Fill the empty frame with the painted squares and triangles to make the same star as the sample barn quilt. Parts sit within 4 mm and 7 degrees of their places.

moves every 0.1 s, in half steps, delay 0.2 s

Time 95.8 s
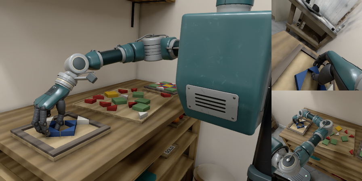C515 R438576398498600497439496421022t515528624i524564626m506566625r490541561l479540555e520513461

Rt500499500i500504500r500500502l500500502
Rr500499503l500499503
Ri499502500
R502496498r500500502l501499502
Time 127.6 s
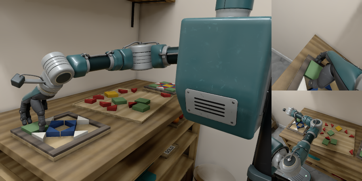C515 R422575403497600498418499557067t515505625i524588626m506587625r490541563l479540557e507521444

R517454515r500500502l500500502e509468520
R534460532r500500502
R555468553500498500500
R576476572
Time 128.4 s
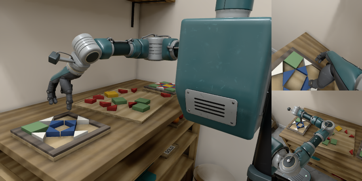C515 R444561424497600499417498555068t515505625i524588626m506588625r490541566l479539560e527513468

R596496589e621498562
R596496589500496498500e628494551
R596500589
R593504591502496498500
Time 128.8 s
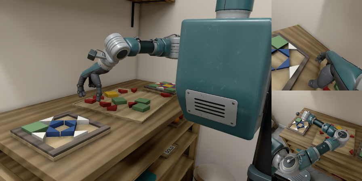C515 R463560442497600499415498553068t515505625i524588626m506588625r490541566l479539560e547512479

R593506591
R594508589502498498500e640500503
R596510589502496498500e641492491
R596516589
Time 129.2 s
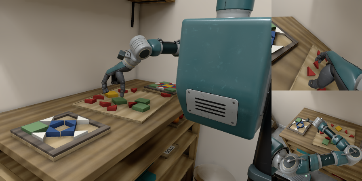C515 R484561462498600500414498551068t515505625i524588626m506588625r490541566l479539560e577512485

R594520589500498500500
R584526580500498500500
R569528566502498498500
R550528547502498498500
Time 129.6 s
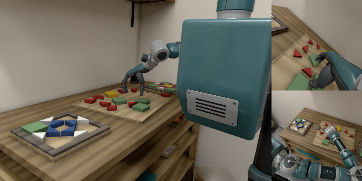C515 R506566483498600500413498549068t515505625i524588626m506588625r490541566l479539560e611512479

R531526528
R517520513
hold
hold
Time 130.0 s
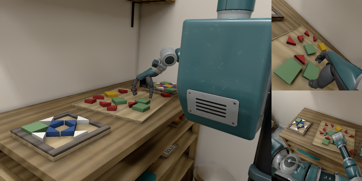C515 R514571491498600501412498548068t515505625i524588626m506588625r490541566l479539560e618513476

R498498498
hold
R500504498t500502500m500499500r500500499l500500499
R498512496500498500500t500499500m500501500r500499500l501500500
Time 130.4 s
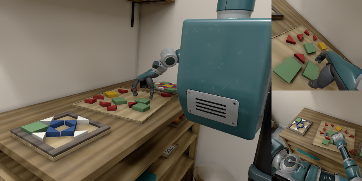C515 R514572491499600501412498548068t515505625i524588626m506588625r490541566l479539560e618513476

R498518496t500502500m500499500r500500499l500500499
R498518496t500499500m500501500r500500501l500500501
R500516496
R500514496
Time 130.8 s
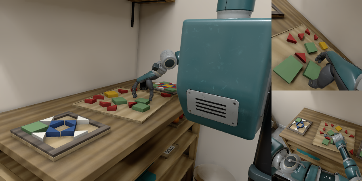C515 R514575491498600500412498547067t515506625i524588626m506588625r490540565l479539559e618514476

R500508498
Rl500500499
hold
hold
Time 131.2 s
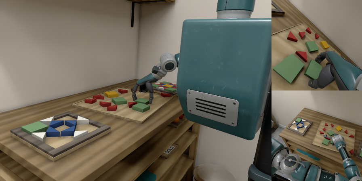C515 R514577491499600501412498547068t515505625i524588626m506589625r490540566l478539559e617514476

hold
R498500496
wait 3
Rt500503500i500496500m500494500
Rt500509500i500490500m500489500
Rt500509500i500490500m500488500
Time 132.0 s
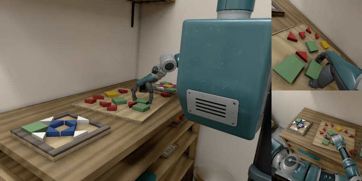C515 R514577491499600501412498547068t515505625i524588626m506589625r490540566l478539559e617514476

Rt500509500i500495500m500495500
Rt500500499i500500499m500499499r500500499
Rt500502499m500499499r500500497l501500498
R500490496
